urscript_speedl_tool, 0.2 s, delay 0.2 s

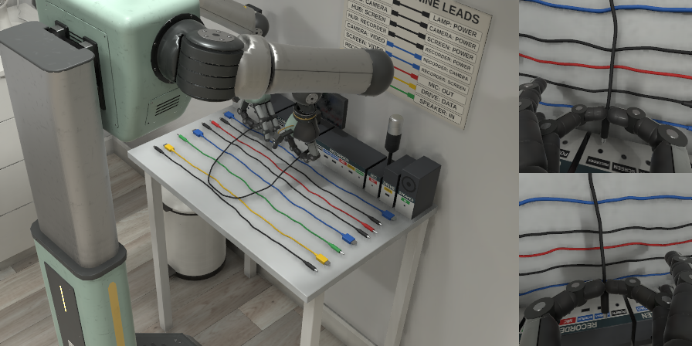R 135 1083 1489, -1 99 16, -66 -12 74, 0, tips 0 -10 130, 23 77 145, 0 7 131, -23 77 145. L 9 1123 1683, 1 97 -22, -70 16 69, 0, tips 0 11 129, 23 -77 145, 0 -6 131, -23 -84 143. Base. Camera 1156, 1 61 79, 100 -2 0

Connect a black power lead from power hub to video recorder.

speedl(in_tool([0.000, 0.002, 0.000, 0.00, 0.00, 0.00]), a=5) # right
rq_move(255) # right
set_thumb([0.000, 0.000, 0.000]) # right
set_index([0.000, 0.000, 0.000]) # right
set_middle([0.000, 0.000, 0.000]) # right
set_ring([0.000, 0.000, 0.000]) # right
speedl(in_tool([-0.043, -0.004, -0.009, -0.11, 0.08, 0.06]), a=5) # left
rq_move(255) # left
set_thumb([0.000, 0.000, 0.000]) # left
set_index([0.000, 0.000, 0.000]) # left
set_middle([0.000, 0.000, 0.000]) # left
set_ring([0.000, 0.000, 0.000]) # left
set_base([0.000, 0.000, 0.00])
